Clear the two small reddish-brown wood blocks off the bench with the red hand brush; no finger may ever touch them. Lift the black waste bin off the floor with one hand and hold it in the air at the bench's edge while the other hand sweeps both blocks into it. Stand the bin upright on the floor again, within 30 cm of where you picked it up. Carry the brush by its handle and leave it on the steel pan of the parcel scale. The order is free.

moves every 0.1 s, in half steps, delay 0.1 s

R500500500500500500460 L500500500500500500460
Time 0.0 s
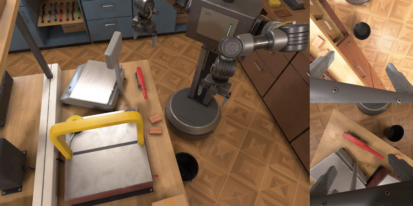C555 R492690485500600500585500447110e475614545 L574703402500600500585500447110e633623418

R501498494500494500460 L501516503499504502460
R501494482500482500460e522480487 L500544507499510502460
R502490466503468499460e535472472 L503576511498518503460
R500484449504452500470e544470454 L503602514497522505468
R501480436504442500500e545478436 L502614515494526506500
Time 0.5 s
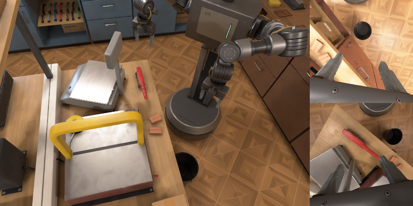C555 R492688482500600501591500459069e478611543 L574712403499600499580500440070e634627415

R502478427504432500500e552480429 L501620517493526508500
R500480430505434499500e557482429 L500618519495528509500
R499482436505438499500 L502618520496528507500
R500484449503450499500 L503616518496528507500
R501488463502464501500 L503616518494526506500e489576479
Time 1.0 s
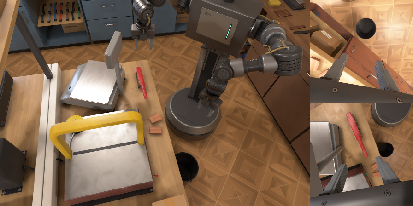C555 R492684466500600505600500509060e490607527 L574740407493600496565501424060e635642407

R499492478502478501500 L502618520493526508500
L499618521493528508500e501598479
R498500499 L500618519496528507500e500604484
L501618517496528507500e499596490
L503616518494526506500
